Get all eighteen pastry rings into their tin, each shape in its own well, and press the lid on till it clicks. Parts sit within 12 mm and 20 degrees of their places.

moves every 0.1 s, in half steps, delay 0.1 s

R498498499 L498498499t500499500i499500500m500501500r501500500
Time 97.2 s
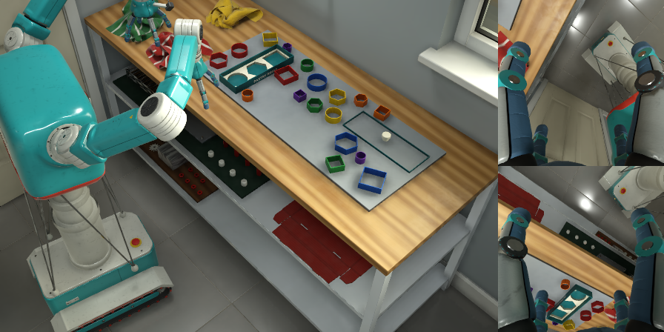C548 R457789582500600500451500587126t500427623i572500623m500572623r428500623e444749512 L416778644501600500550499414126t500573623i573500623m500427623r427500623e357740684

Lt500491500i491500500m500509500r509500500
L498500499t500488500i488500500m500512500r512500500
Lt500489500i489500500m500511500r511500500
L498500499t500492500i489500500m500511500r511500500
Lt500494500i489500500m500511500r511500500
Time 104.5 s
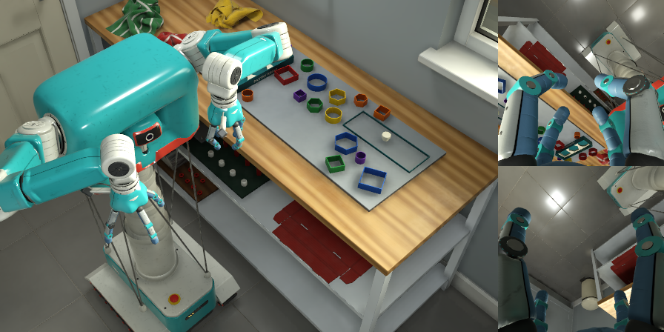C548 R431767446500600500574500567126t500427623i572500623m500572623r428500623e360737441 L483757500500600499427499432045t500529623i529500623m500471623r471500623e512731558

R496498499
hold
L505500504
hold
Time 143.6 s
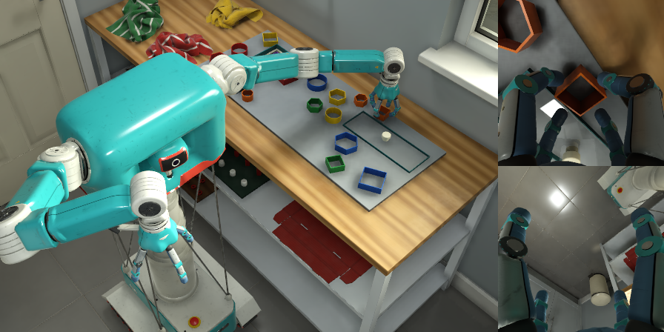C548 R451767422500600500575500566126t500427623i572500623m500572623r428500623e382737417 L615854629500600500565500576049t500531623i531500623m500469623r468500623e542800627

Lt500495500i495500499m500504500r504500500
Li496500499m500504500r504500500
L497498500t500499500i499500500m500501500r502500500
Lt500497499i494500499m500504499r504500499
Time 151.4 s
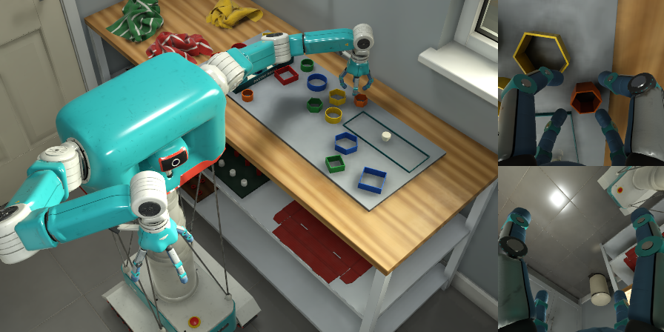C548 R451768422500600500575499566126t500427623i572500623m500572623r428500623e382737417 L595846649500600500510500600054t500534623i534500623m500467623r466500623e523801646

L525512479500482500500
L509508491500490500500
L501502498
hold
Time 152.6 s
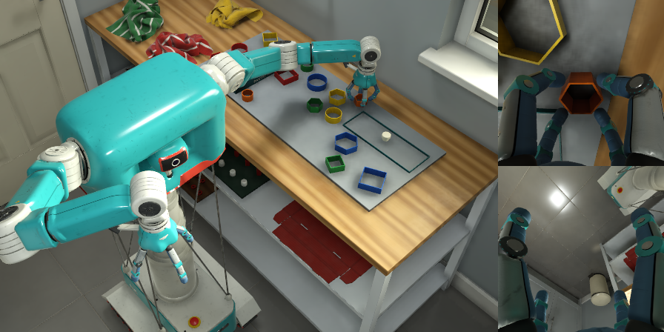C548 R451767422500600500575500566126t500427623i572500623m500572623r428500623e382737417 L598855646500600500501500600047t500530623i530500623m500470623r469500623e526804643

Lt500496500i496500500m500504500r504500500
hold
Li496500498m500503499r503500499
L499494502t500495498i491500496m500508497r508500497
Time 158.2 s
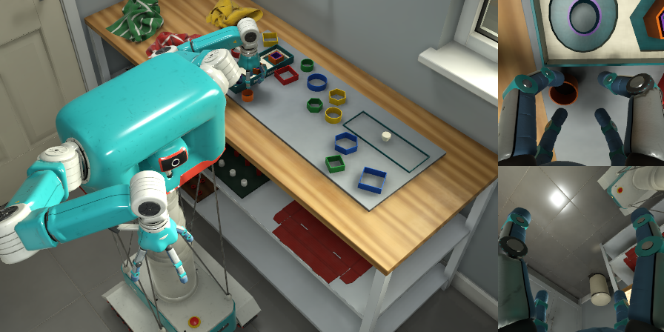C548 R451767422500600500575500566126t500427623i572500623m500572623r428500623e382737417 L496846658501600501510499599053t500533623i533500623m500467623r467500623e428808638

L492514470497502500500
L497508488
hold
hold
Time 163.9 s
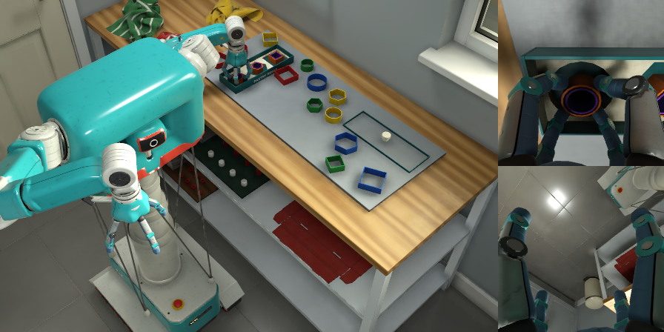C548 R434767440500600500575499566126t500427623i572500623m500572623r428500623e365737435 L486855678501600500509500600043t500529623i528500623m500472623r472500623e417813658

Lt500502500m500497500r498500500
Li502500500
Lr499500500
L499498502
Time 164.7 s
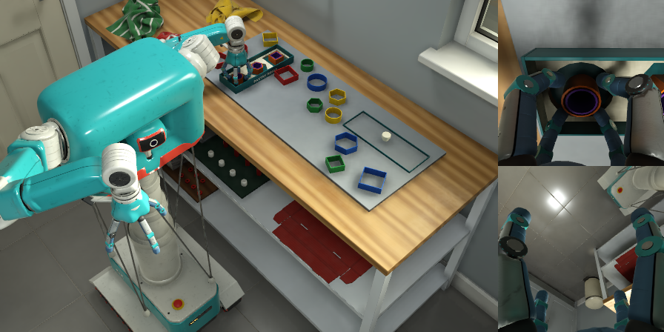C548 R434767440500600500575499566126t500427623i572500623m500572623r428500623e365737435 L486855678501600500509500600049t500531623i531500623m500469623r469500623e417813658

L502454497500502500500t500505500i505500500m500495500r495500500
L521456481500510500500t500506500i506500500m500494500r494500500
L547470462499520502500i505500500m500495500
L568482443499526502500
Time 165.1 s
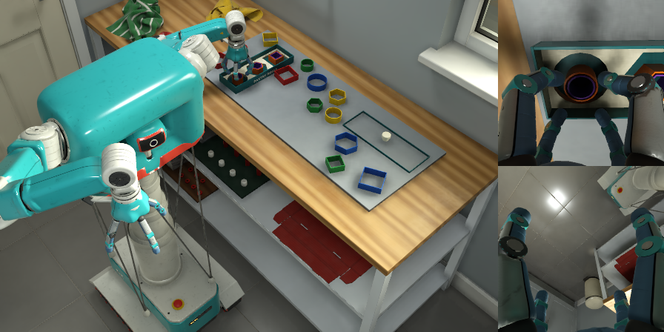C548 R434767440500600500575499566126t500427623i572500623m500572623r428500623e365737435 L487848676501600500512500599056t500535623i535500623m500466623r466500623e418810661

L579492431500526500500e581522531
L581496425500526500500e589512534
L581498423500526500500e593496538
L579498421498526499500e598482539
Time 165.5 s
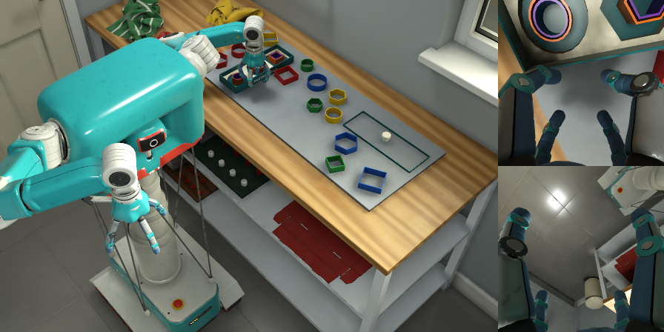C548 R434767440500600500575499566126t500427623i572500623m500572623r428500623e365737435 L504846663500600500531500595060t500537623i537500623m500463623r463500623e435812669

L577498420498526499500e605480532
L576498419500526500500e610476525
L573498417500526500500e617476513
L571498416500526500500e617472506
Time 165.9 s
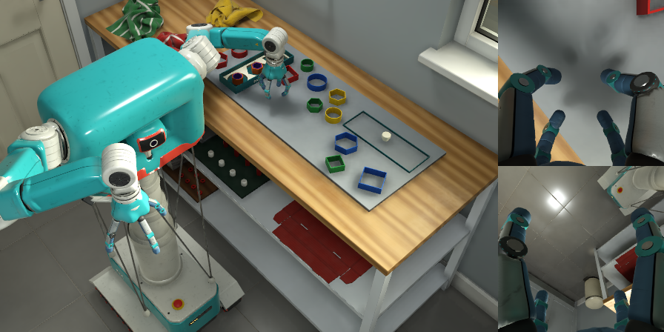C548 R434767440501600500575499566126t500427623i572500623m500572623r428500623e365737435 L523846643500600500551500586060t500537623i537500623m500463623r463500623e464807677

L568500413500524500500e618472494
L566498412498524499500e618472479
L564498411498526499500e616462473
L561498408500526500500e614464462
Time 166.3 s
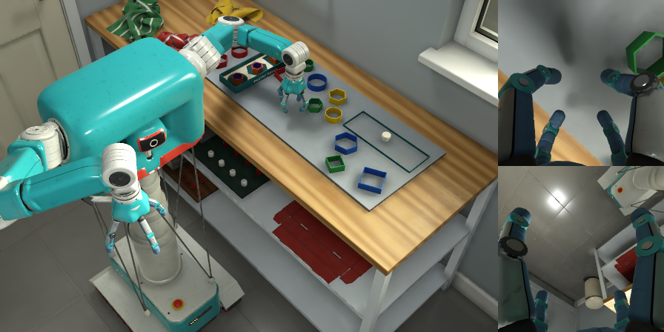C548 R434768440500600500575499566126t500427623i572500623m500572623r428500623e365737435 L539846624500600500566500575060t500537623i537500623m500463623r463500623e490799674

L560498407500526500500
L558498406497526500500
L556498405498526499500
L554498405498526499500
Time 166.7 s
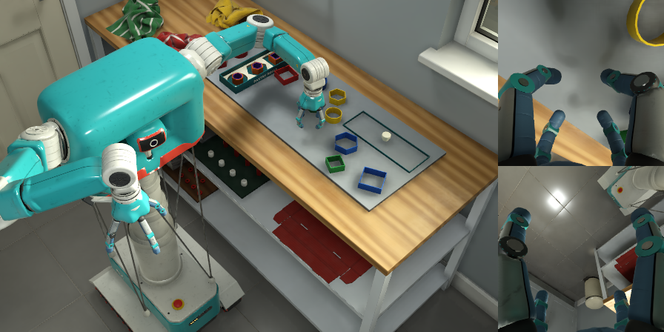C548 R434768440500600500575500566126t500427623i572500623m500572623r428500623e365737435 L552846604500600500580500561060t500537623i537500623m500463623r463500623e513795661

L551496401500526500500
L548496399500526500500
L545496400498526499500e556530405
L542498404498526499500
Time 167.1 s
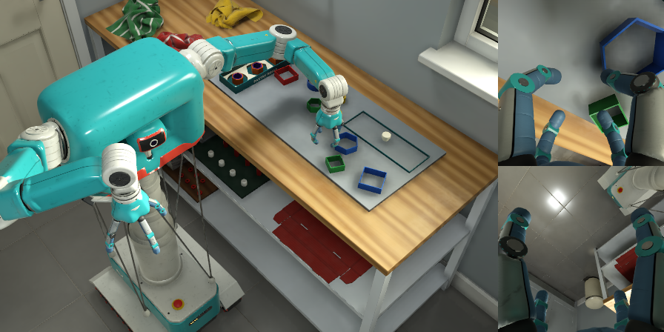C548 R434768440500600500575500566126t500427623i572500623m500572623r428500623e365737435 L562846586499600501589500546060t500537623i537500623m500463623r463500623e525796647

L535498414498526499500
L525496434498524499500
L515496459498520499500
L507496480498512499500
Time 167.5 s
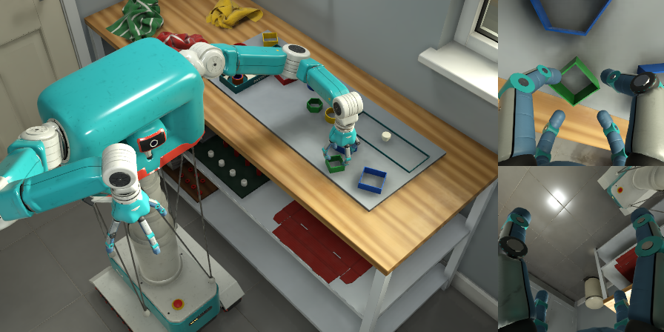C548 R434768440500600500575499566126t500427623i572500623m500572623r428500623e365737435 L571846566499600500596501527060t500537623i537500623m500463623r463500623e534801628

hold
hold
hold
L498498499 B496500501
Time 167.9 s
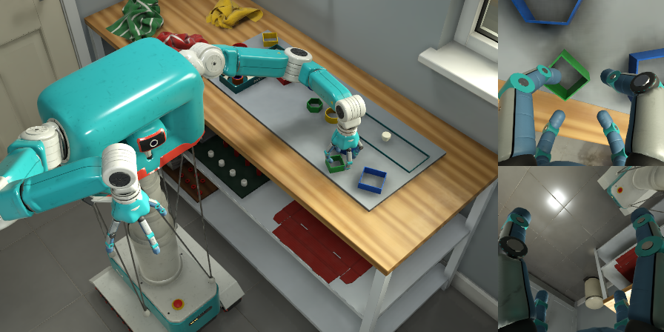C548 R434768440500600500575499566126t500427623i572500623m500572623r428500623e365737435 L571846565500600500597500523060t500537623i537500623m500463623r463500623e535801627

B488500501
B481500501
L495494506 B484500501
hold
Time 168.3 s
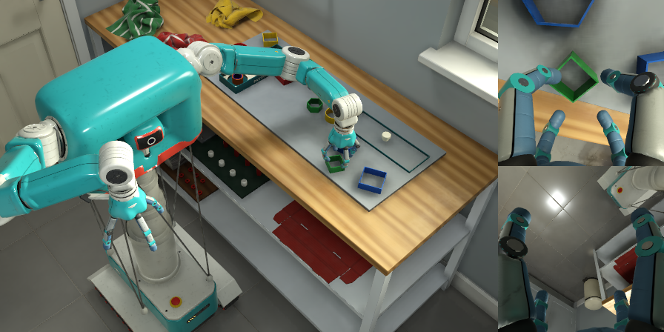C548 R431768444500600500575500566126t500427623i572500623m500572623r428500623e362737439 L568846568500600500597500524060t500537623i537500623m500463623r463500623e532801630

hold
hold
hold
hold
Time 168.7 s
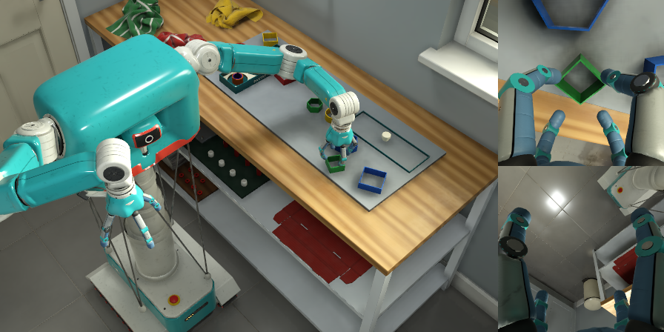C548 R430768445500600500575500566126t500427623i572500623m500572623r428500623e361737440 L567846569500600500597500524060t500537623i537500623m500463623r463500623e530801632

L500498500
hold
hold
hold
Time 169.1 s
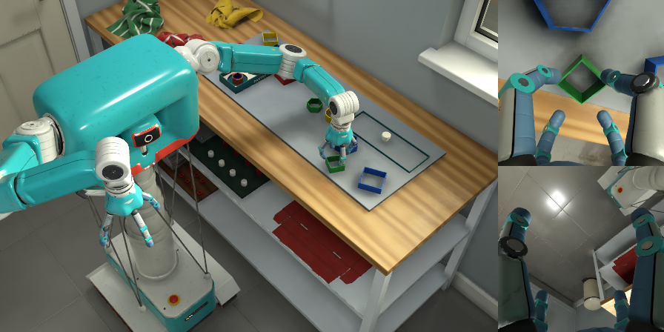C548 R430768445500600500575500566126t500427623i572500623m500572623r428500623e361737440 L567846569500600500597500524060t500537623i537500623m500463623r463500623e530801632

L500520500 B500500500
L500542497
L498540499
L499524502t500496500i496500500m500504500r504500500
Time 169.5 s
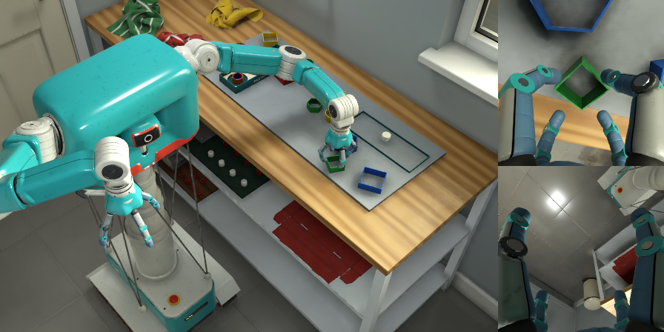C548 R430768445500600500575500566126t500427623i572500623m500572623r428500623e361737440 L567852569500600500597500524060t500537623i537500623m500463623r463500623e529804631

L499512502i495500500m500505500
L499504502t500496500r505500500
Lt500496500i495500500m500505500r504500500
Lt500496500i496500500m500504500r504500500
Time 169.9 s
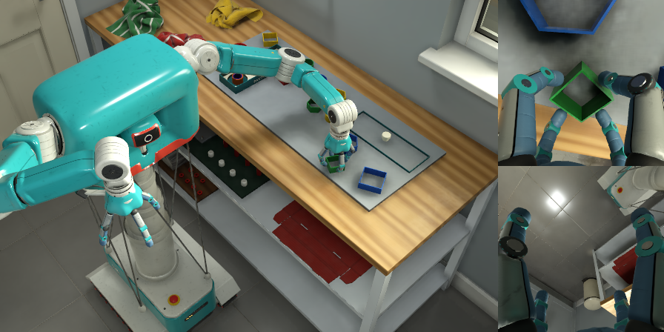C548 R430768445500600500575499566126t500427623i572500623m500572623r428500623e361737440 L567854569500600500597500524052t500533623i533500623m500467623r467500623e529805631

Lt500499500m500502500r502500500
Lt500496499i493500498m500507498r507500498
L500494500t500492497i488500496m500512496r512500496
L500474500t500491497i487500496m500513496r513500496
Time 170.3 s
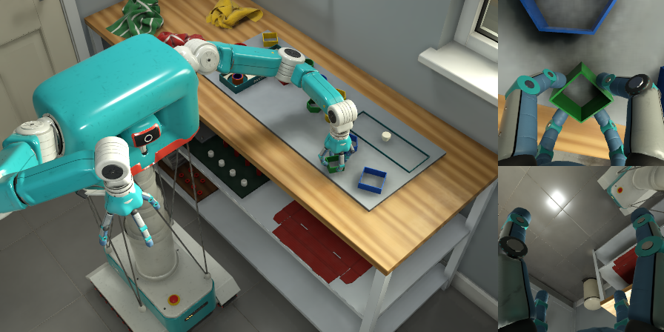C548 R430768445500600500575499566126t500427623i572500623m500572623r428500623e361737440 L567854569500600500597500524047t500531623i530500623m500470623r470500623e529805631

L499454504
L493446520
L487448542501498498500
L477464572500494500500
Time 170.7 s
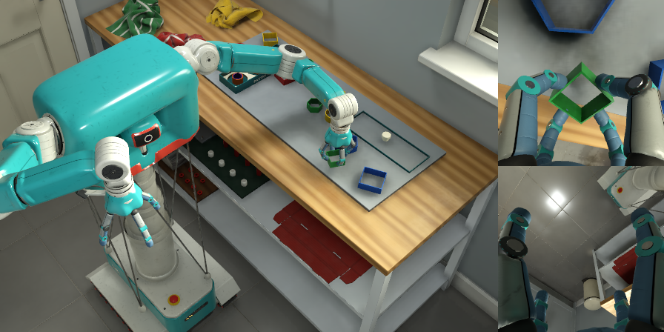C548 R430768445500600500575499566126t500427623i572500623m500572623r428500623e361737440 L566846572500600500597500524045t500530622i529500623m500471622r470500622e529799636

L470478592500492500500e466468589
L468490603500490500500e455468593
L467496604499490502500e447466590
L468498605500490503500e441468585
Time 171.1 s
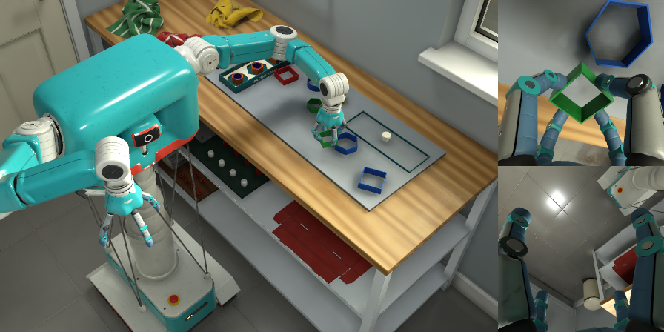C548 R430768445500600500575499566126t500427623i572500623m500572623r428500623e361737440 L560842591501600500595499530045t500530622i529500623m500471622r470500622e520792656

L468498605502490501500e434484578
L469498604500492500500
L468498605500492500500
L468498605502490501500
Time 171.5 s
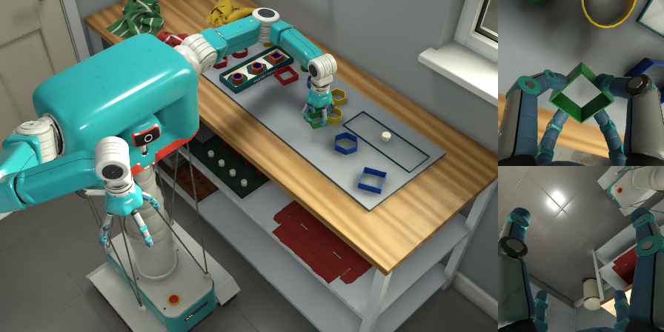C548 R430768445500600500575500566126t500427623i572500623m500572623r428500623e361737440 L553842614500600499593500536045t500530622i529500623m500471622r470500622e504790671

L469498604502490501500
L468498603500490500500
L468498603501490498500
L469498604503490500500
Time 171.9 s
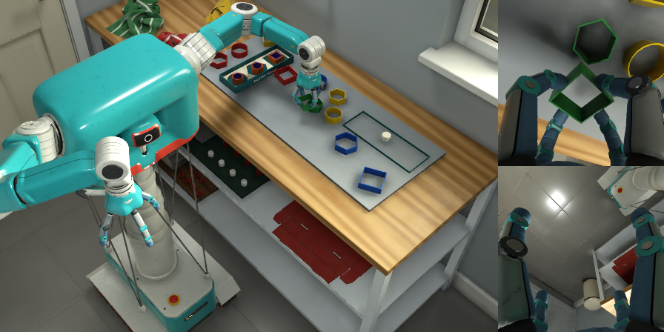C548 R430768445500600500575500566126t500427623i572500623m500572623r428500623e361737440 L547842633500600499591500542045t500530622i529500623m500471622r470500622e490792679

L469498604502492501500
L469498604500492500500
L471498602500490500500e432504515
L471498602502490501500e438520507
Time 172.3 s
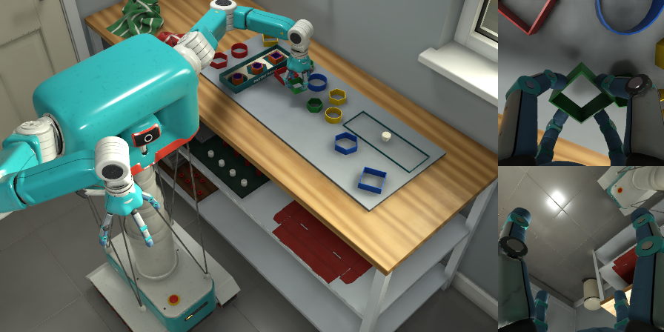C548 R430767445500600500575500566126t500427623i572500623m500572623r428500623e361737440 L540842656501600500588500548045t500530622i529500623m500471622r470500622e473792685

L471498602502492501500e446520503
L468500603500492500500
L468498603500490500500
L471496602501490498500e467512498
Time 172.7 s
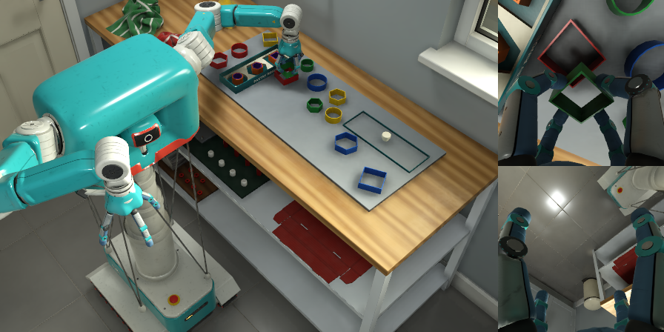C548 R430767445500600500575500566126t500427623i572500623m500572623r428500623e361737440 L532842681500600499584500555045t500530622i529500623m500471622r470500622e458794686

L472498601501490498500e476520495
L472502593502490501500
L475502583502492501500
L481504560500492500500
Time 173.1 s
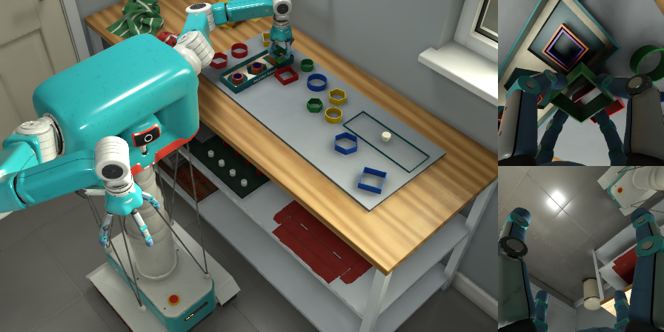C548 R430767445500600500575499566126t500427623i572500623m500572623r428500623e361737440 L525842701500600500579500561045t500530622i529500623m500471622r470500622e454795686

L489508539500492500500
L497506518
L499500504
hold
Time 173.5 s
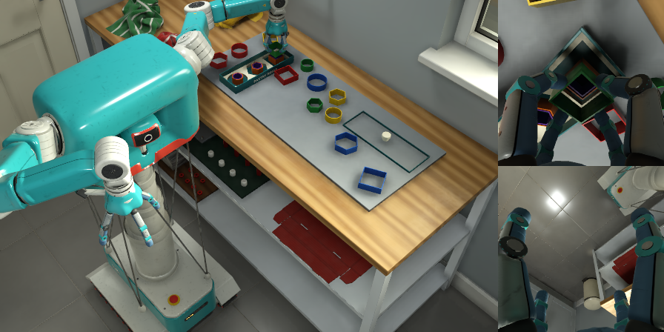C548 R430767445500600500575499566126t500427623i572500623m500572623r428500623e361737440 L523844709500600499577500564045t500530622i529500623m500471622r470500622e454795686

hold
L501506498504500501500
L502512497
L501514498504500501500
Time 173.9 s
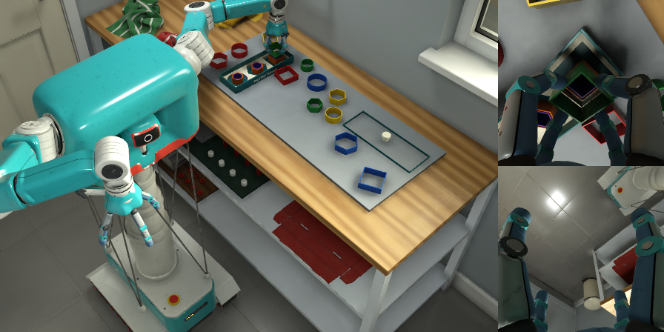C548 R430767445500600500575499566126t500427623i572500623m500572623r428500623e361737440 L523845708500600501577499564045t500530622i529500623m500471622r470500622e454795686

L500516500
L500522500
L500528500
L500524500
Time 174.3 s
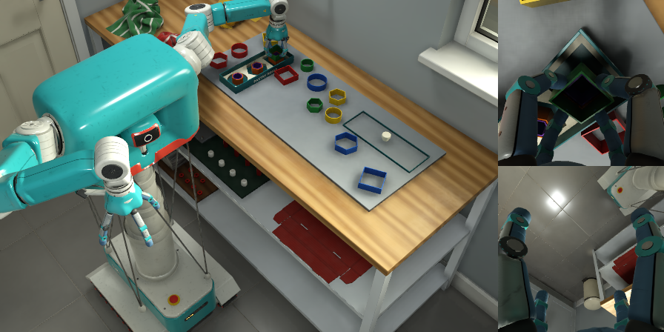C548 R430767445500600500575499566126t500427623i572500623m500572623r428500623e361737440 L523850708499600503577499564045t500530622i529500623m500471622r470500622e454797685

L500514500t500494498i491501497m500509497r508501498
Lt500498499i497500499m500503499r503500499
L499500502t500501500i501500500m500499500r499500500
Lt500502500i502500500m500498500r498500500
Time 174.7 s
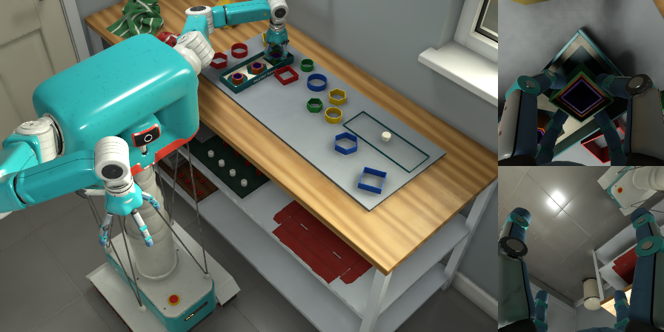C548 R430767445500600500575499566126t500427623i572500623m500572623r428500623e361737440 L523852708499600503577499564047t500531622i530500623m500470623r469500622e454798685

Lt500502500i502500500m500498500r498500500
Lt500502500
Lt500501500i502500500m500498500
Lt500501500i502500500m500498500r499500500
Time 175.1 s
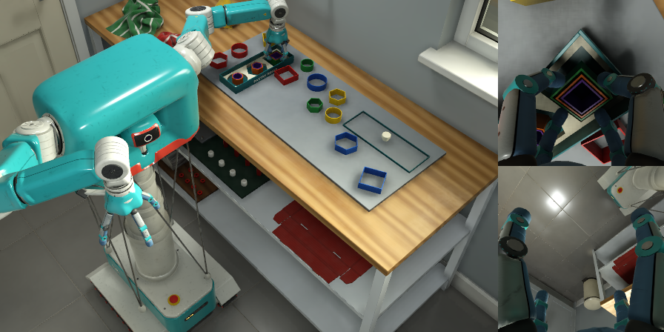C548 R430767445500600500575500566126t500427623i572500623m500572623r428500623e361737440 L523852708499600503577499564052t500533622i532500623m500468623r468500622e454798685

Li502500500m500498500r498500500
Lt500501500
Lt500501501r499500501
L500496500
L498480499i501500500
L499464502498496499500t500505500i505500500m500495500r496500500
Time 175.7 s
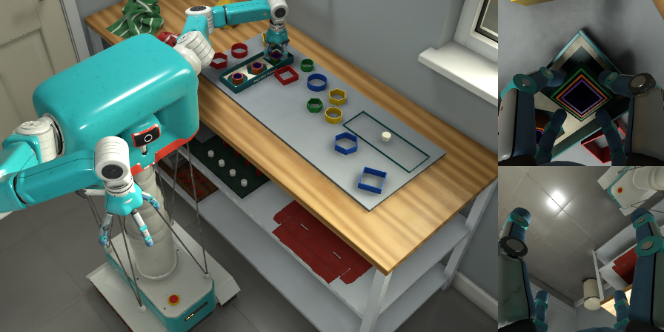C548 R430767445500600500575500566126t500427623i572500623m500572623r428500623e361737440 L523851708499600503577499564055t500534623i534500623m500466623r466500623e454797685

L498468513498484499500t500507500i507500501m500493501r493500500e503494502
L496478526500470500500t500506500r494500500e507500500
L495488541500464500500i504500500m500496500
L494492550498464499500
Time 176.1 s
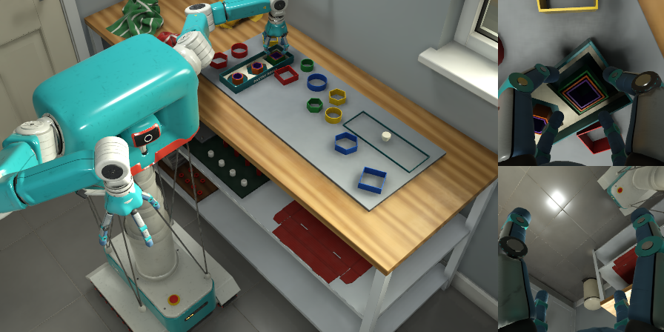C548 R430767445500600500575500566126t500427623i572500623m500572623r428500623e361737440 L522846712499600502566499575067t500540623i540500624m500460624r460500623e454796686

L492494556498464499500
L491496560500464500500
L493496561500464500500
L493498561501462498500
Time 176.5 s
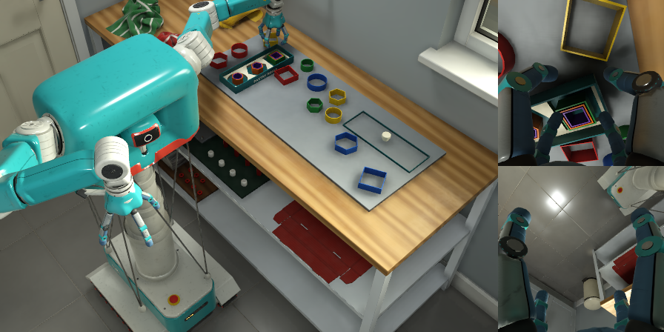C548 R430767445500600500575499566126t500427623i572500623m500572623r428500623e361737440 L520846724499600501543500590068t500541623i541500623m500459623r460500623e458795686

L492500556501462498500
L492502549500464500500
L495504541500464500500
L497506532500464500500
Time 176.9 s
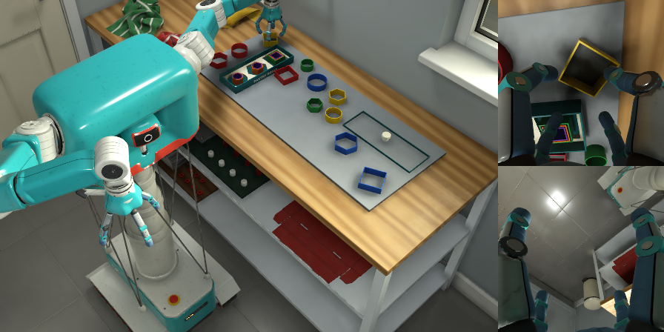C548 R430767445500600500575499566126t500427623i572500623m500572623r428500623e361737440 L519846736500600500513500599068t500541623i541500623m500459623r460500623e467792686

L496508519501466498500
L497508510501472498500
L499504504500484500500
hold
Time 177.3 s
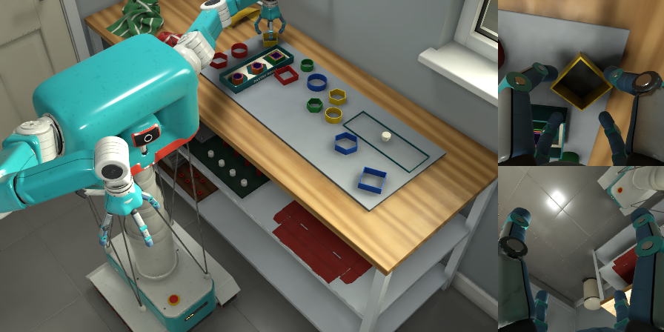C548 R430767445500600500575499566126t500427623i572500623m500572623r428500623e361737440 L518848739500600500493500600068t500541623i541500623m500459623r460500623e469792686

hold
L500498500500500500500
L499502502
L500514500
